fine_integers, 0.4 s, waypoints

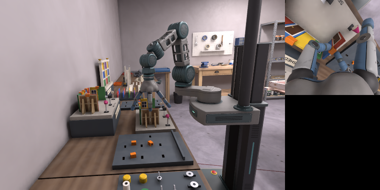R 428 114 107, -1 2 -100, -6 100 2, 20, tips 0 -19 156, 109 0 150, 0 20 157, -99 0 155. Base. Camera 421 988 402, 5 -97 -24, -100 -4 -5
42769,11445,10705,895,-31353,-309,1966,0,-1862,15623,10942,0,14999,0,2004,15715,-9877,0,15502,0,0,0

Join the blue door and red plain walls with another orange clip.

43578,13453,13709,887,-31176,-285,3670,0,-2831,15723,12194,0,13949,0,2804,15715,-12131,0,14079,0,0,-1
